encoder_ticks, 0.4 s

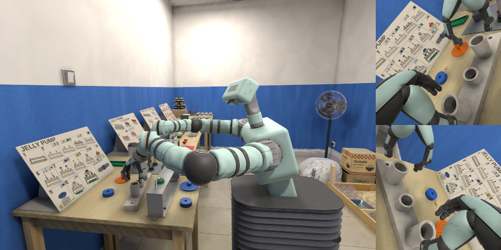R joints 107 30 -68 71 92 -76 55, 657 67 99, 0 0 -100, 83 56 0, 51, tips 13 10 104, 18 72 105, 4 74 105. L joints 95 74 -67 101 95 -72 57, 634 222 98, 0 1 -100, -96 28 0, 50, tips 13 -9 105, 18 -71 106, 4 -72 105. Torso joints 120. Base. Camera 286 951 467, 15 -97 -18, -99 -15 -2
3268,2385,1275,2851,3096,1183,2671,51,13,10,104,18,72,105,4,74,105,3132,2896,1284,3196,3132,1230,2700,50,13,-9,105,18,-71,106,4,-72,105,120,0,0,2048

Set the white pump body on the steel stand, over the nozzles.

3261,2384,1274,2851,3090,1190,2667,50,13,8,104,18,71,105,4,71,105,3124,2894,1283,3198,3123,1237,2702,50,13,-8,105,18,-70,106,4,-71,105,120,0,0,2048
